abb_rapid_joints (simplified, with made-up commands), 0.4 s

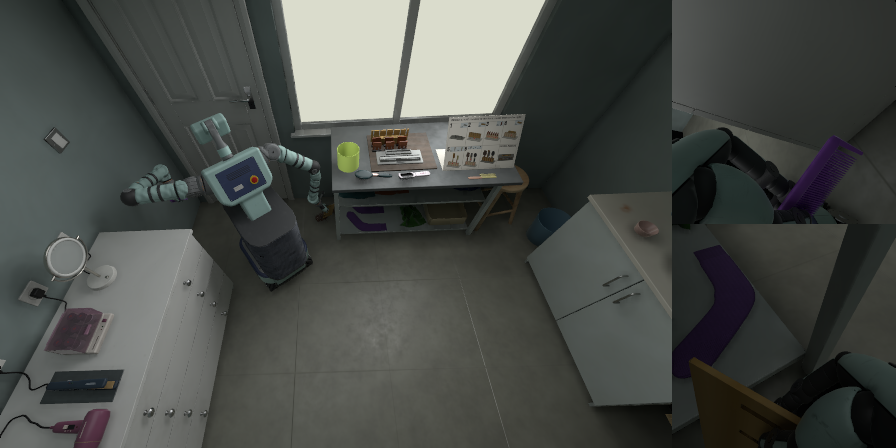R joints -2 51 -54 71 17 -46 -85, 31 -514 226, 35 -51 -78, -89 7 -44, 0, tips 12 33 104, 18 46 105, 3 46 105. L joints 67 100 -50 124 148 -117 -124, 412 350 634, 6 -24 -97, 91 -38 15, 0, tips 13 -31 104, 18 -41 105, 4 -42 105. Torso joints 9. Base. Camera -1147 208 1996, 47 -32 -82, -61 -80 -4
T_ROB_R: MoveAbsJ [-2.5,50.7,-53.6,71.3,16.7,-45.9,-84.6], v10, fine, tool0;
T_ROB_R: g_MoveTo 0.0;
T_ROB_R: Set_thumb [12.3,33.5,104.4];
T_ROB_R: Set_index [18.2,45.7,105.4];
T_ROB_R: Set_middle [2.6,46.2,105.1];
T_ROB_L: MoveAbsJ [67.3,100.3,-50.3,124.5,147.8,-116.6,-124.1], v10, fine, tool0;
T_ROB_L: g_MoveTo 0.0;
T_ROB_L: Set_thumb [13.1,-31.1,104.1];
T_ROB_L: Set_index [18.3,-41.4,105.3];
T_ROB_L: Set_middle [3.8,-41.8,105.3];
Set_torso [9.4];
Set_base [0.0,0.0,0.0];

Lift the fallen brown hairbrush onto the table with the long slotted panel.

T_ROB_R: MoveAbsJ [-3.5,51.8,-53.2,73.6,16.6,-47.0,-83.8], v30, fine, tool0;
T_ROB_R: Set_thumb [14.0,53.3,95.6];
T_ROB_R: Set_index [16.7,35.0,100.7];
T_ROB_R: Set_middle [3.5,38.8,101.5];
T_ROB_L: Set_thumb [14.3,-44.0,100.1];
T_ROB_L: Set_index [17.4,-36.2,103.7];
T_ROB_L: Set_middle [4.0,-37.2,102.7];
Set_base [-0.1,0.0,0.0];
